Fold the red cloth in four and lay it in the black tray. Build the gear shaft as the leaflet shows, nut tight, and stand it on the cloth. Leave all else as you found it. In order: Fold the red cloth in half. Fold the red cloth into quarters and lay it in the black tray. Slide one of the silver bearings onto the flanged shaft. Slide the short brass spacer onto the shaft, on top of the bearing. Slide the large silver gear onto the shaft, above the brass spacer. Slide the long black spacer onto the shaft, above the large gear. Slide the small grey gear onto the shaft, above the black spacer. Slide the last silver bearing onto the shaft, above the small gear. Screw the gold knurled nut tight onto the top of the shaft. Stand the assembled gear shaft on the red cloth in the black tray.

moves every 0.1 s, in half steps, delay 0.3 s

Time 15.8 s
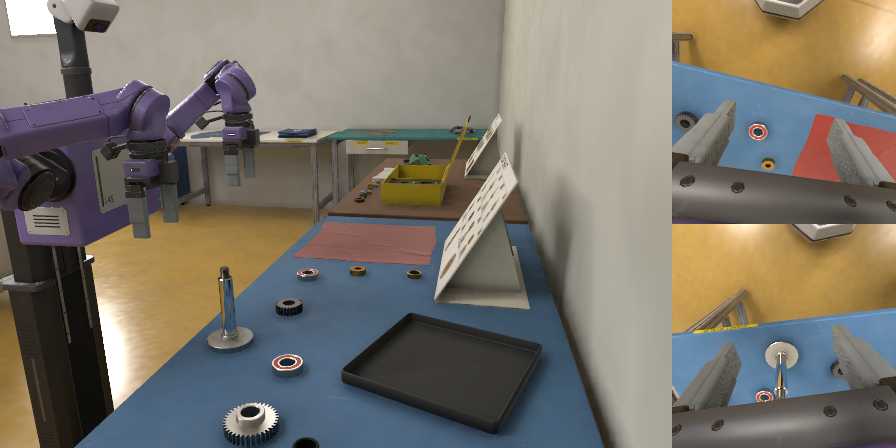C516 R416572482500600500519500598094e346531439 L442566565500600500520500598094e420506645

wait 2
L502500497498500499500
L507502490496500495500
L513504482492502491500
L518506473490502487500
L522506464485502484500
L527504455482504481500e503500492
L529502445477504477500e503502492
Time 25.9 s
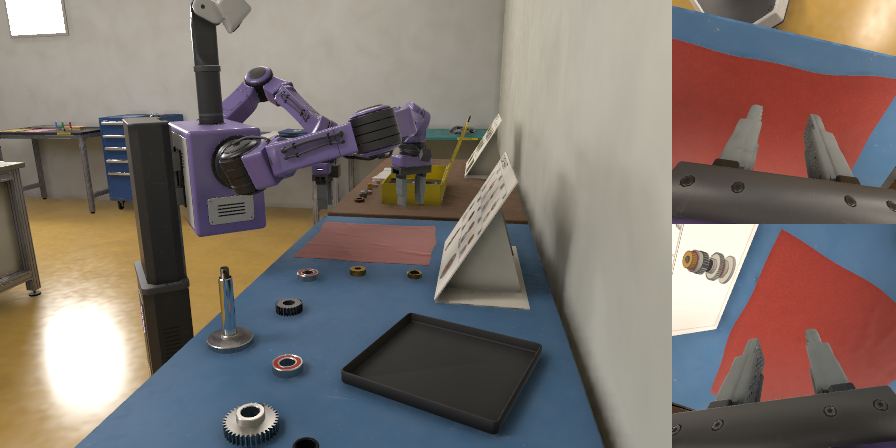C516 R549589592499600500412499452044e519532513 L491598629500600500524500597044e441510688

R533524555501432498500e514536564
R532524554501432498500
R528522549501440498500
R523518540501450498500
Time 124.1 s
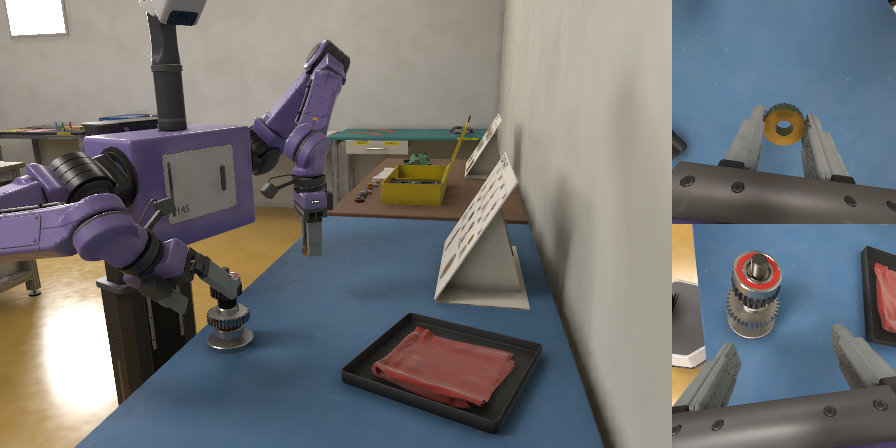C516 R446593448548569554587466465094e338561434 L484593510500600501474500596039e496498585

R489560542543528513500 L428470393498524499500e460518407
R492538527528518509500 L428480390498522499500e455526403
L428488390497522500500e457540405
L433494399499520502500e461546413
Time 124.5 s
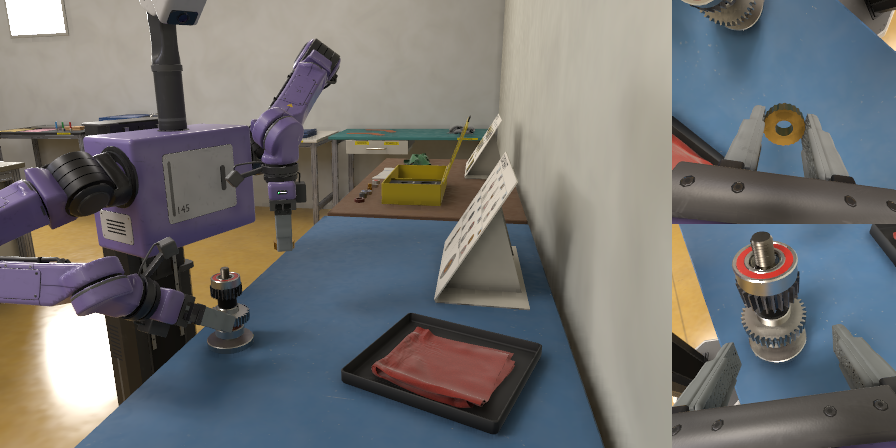C516 R443607458555554564579492439094e332571441 L472585492500600501488499599039e490499570

R500500500 L444500415499518502500e463544427
R500500500500500500500 L464500445e473528452
hold
L498500493498502499500
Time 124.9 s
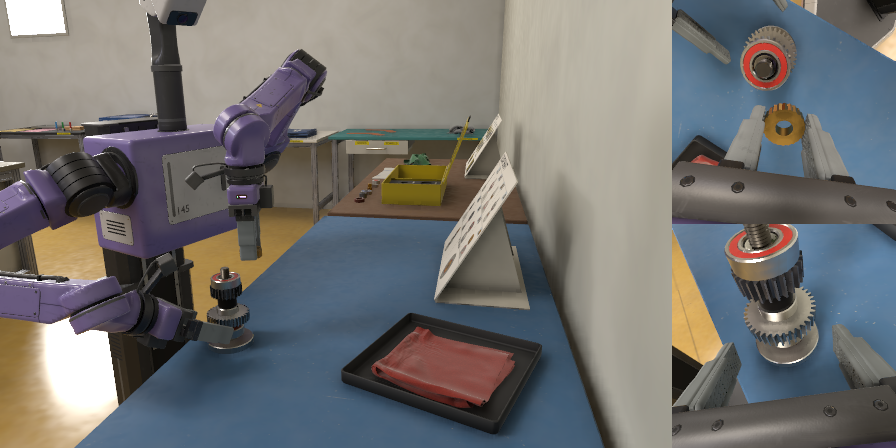C516 R443611460557550565575500434094e330574444 L459583473500600501502499600039e482505552

hold
L502500501
hold
hold
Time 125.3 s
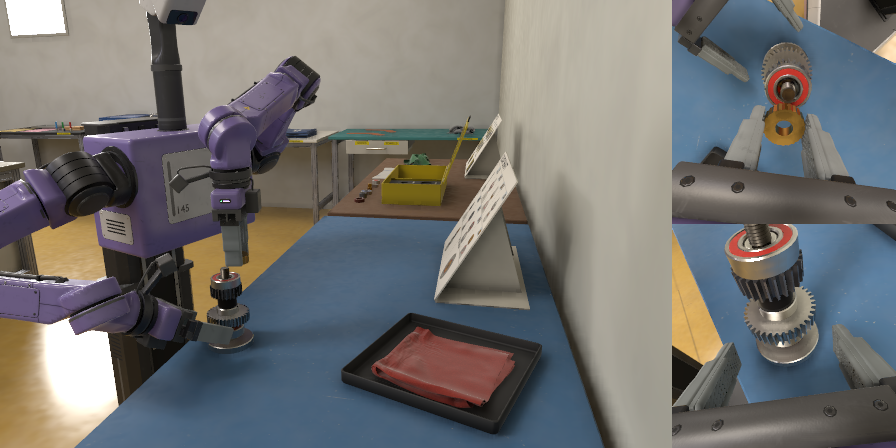C516 R443611461557550565575500434094e330574444 L455583467500600500506500600039e478509546

R512514514 L480502503
R524530528 L462506504
R532538537 L460512503
R531536536 L474518501
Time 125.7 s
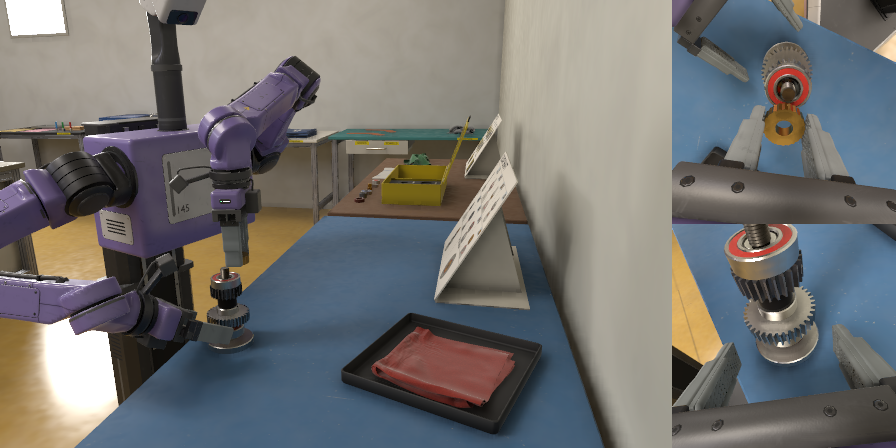C516 R443611460557550565575500434094e330574444 L455583467500600500506500600039e478509546

R527526531498502499500e527488475 L492520501
R523518525e520496483 L499522502
R515508516 L502514501
hold
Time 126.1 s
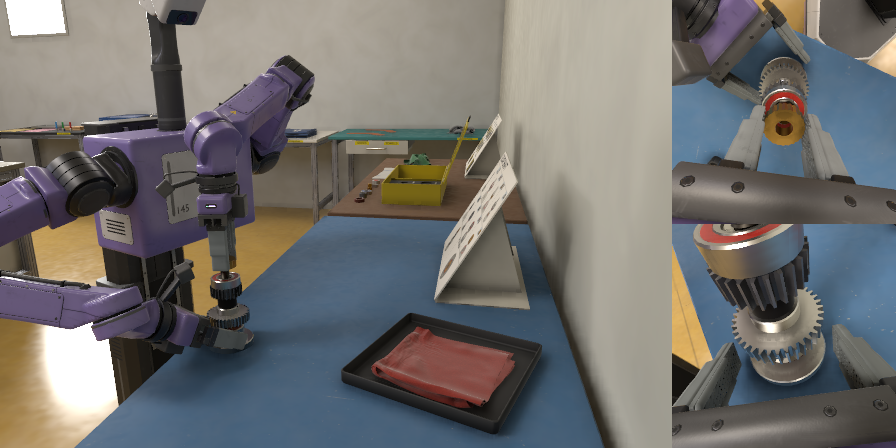C516 R448617467557550566576500434094e335570438 L449585468501600500506499600039e475508544

R500500503
hold
hold
hold
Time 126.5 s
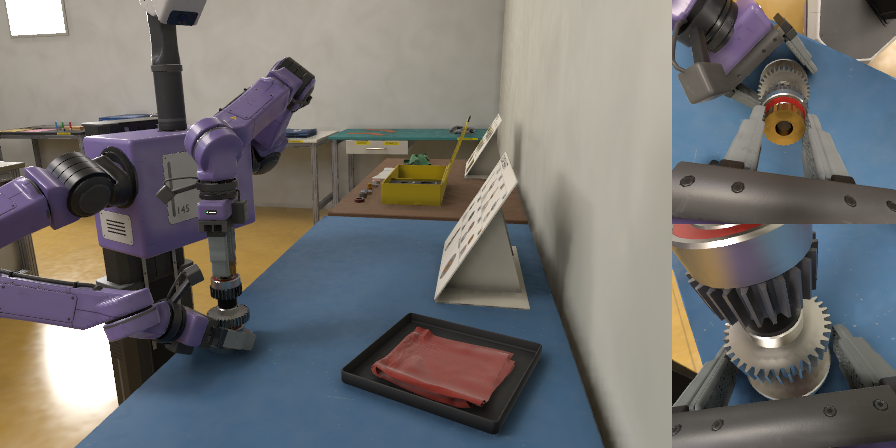C516 R450619469557550565575500434094e338570436 L449587468500600500506500600039e476509544

R500500500500500500460 L500504500500544500500
R500500500500500500460 L500504500500588500500e535530497
R502500501500500500460 L500504500500620500500
R500500503500500500490 L502504501500626500500e548548493
R500500503500500500490 L502502501500628500500
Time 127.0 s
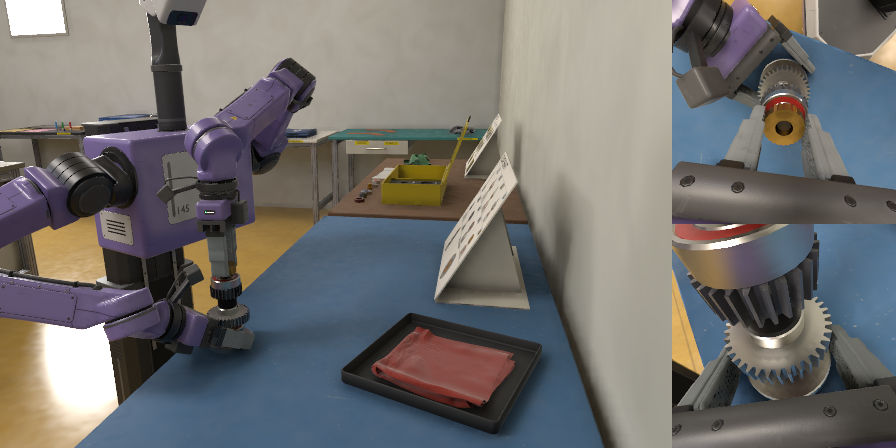C516 R450619469558550565575499434083e338569436 L449587468500600500519500598039e476510544

R500500503500500500490 L502502501502628501500e539556492
L502502501502628501500
L502502501502626501500
L502502501502626501500e525552494
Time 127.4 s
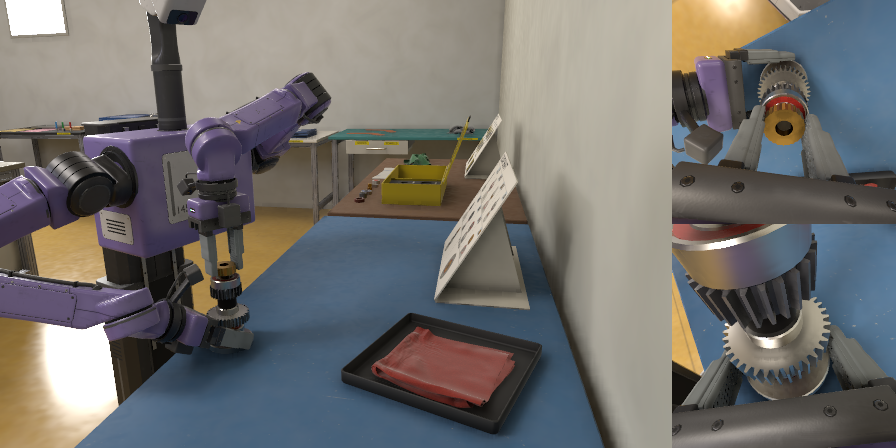C516 R450619469558550564575499434083e338569436 L449587468500600500583500556039e484517543

L502502501502626501500
L502502501502628501500e520562490
L502502501500628503500
L502502501500628503500e515556494
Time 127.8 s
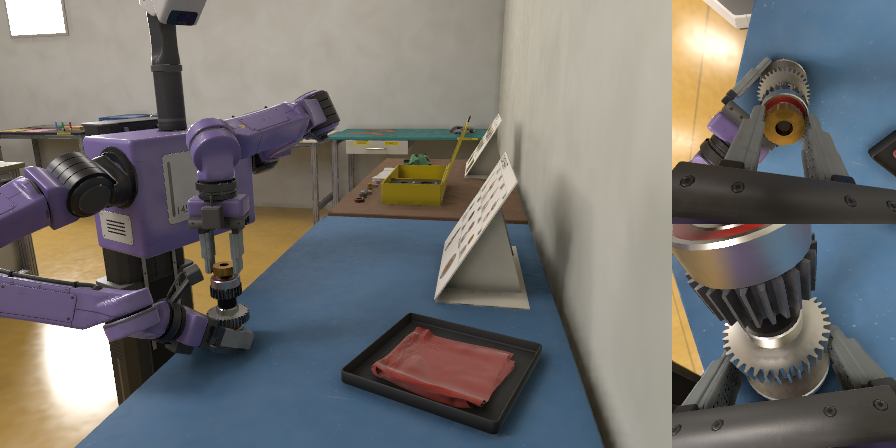C516 R450619469558550564575499433083e338569436 L449588468500600500598500481039e488526541

L502502501500626503500e510556493
L502502501500626500500
L502502501500626500500e503556492
L502502501500626500500
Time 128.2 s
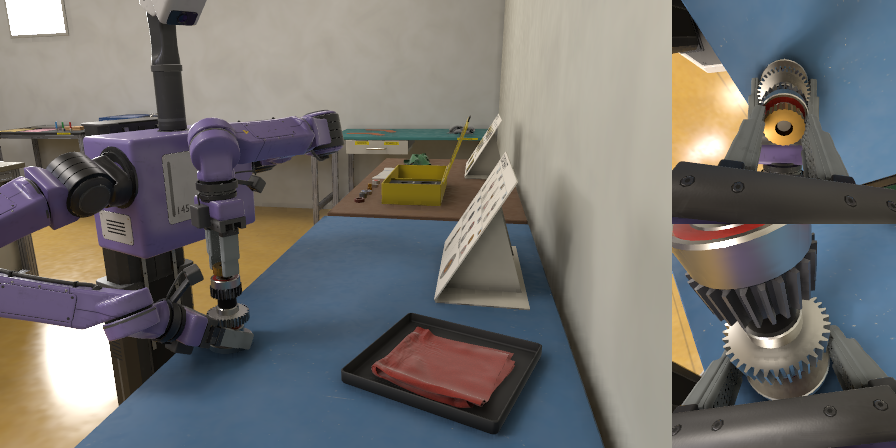C516 R450619469558550564575499433083e338569436 L449588468500600500554500416039e492536540

L503502500500626500500e494558488
L503502500500626500500
L503502500500626500500
L503500500500626500500
